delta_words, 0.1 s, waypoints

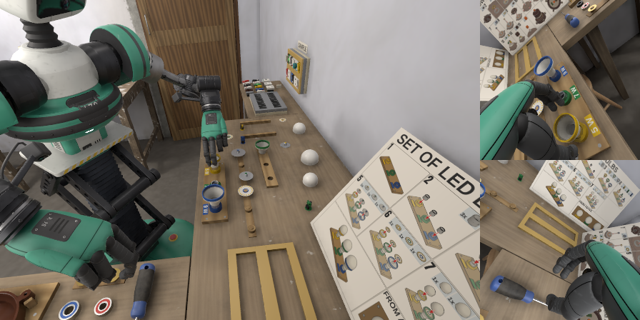R -224 342 200, 1 100 0, 100 -1 -1, 32, tips 15 23 124, 24 71 125, 6 70 125, -10 40 66, -22 39 59. L -113 420 618, 1 100 -1, -9 1 100, 62, tips 15 -8 124, 24 -86 125, 6 -85 125, -10 -41 64, -21 -39 58. Base. Camera 1297, -3 58 81, 100 6 0

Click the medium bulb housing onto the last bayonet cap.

R right 1 away 1 tipleft 1 open 1t500500500i500500499m500500500l500499499 L right 10 up 24 away 10 tipaway 0 open 7t500503500i500497500m500497500r500500501l500500501 B500500500
